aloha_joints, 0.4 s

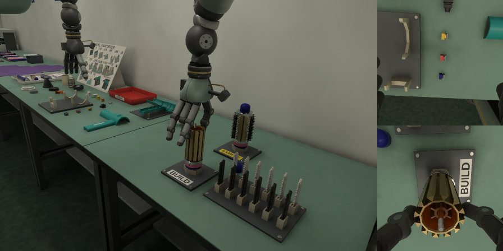R joints 93 53 -124 116 -60 -11 -34, 416 -280 137, -1 0 -100, -100 -7 1, 46, tips 0 -33 145, 23 87 142, 0 31 147, -23 78 145. L joints -48 120 10 115 -44 2 -139, 402 437 182, 0 0 -100, 0 -100 0, 126, tips 0 76 145, 23 -74 147, 0 -74 147, -23 -74 147. Torso joints 831. Base. Camera -48 -697 404, 67 64 -38, 70 -71 4
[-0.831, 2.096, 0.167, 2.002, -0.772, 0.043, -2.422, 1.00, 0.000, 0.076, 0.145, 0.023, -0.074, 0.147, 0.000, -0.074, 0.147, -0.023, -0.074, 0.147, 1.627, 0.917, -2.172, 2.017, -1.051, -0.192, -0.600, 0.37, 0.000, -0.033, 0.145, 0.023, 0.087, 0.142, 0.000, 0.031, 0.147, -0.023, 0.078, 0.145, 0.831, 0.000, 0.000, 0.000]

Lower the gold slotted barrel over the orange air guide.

[-0.832, 2.096, 0.167, 2.002, -0.772, 0.043, -2.422, 1.00, 0.000, 0.076, 0.145, 0.023, -0.074, 0.147, 0.000, -0.074, 0.147, -0.023, -0.074, 0.147, 1.618, 0.914, -2.173, 2.010, -1.044, -0.196, -0.605, 0.40, 0.000, -0.035, 0.145, 0.023, 0.087, 0.141, 0.000, 0.033, 0.147, -0.023, 0.077, 0.145, 0.831, 0.000, 0.000, 0.000]
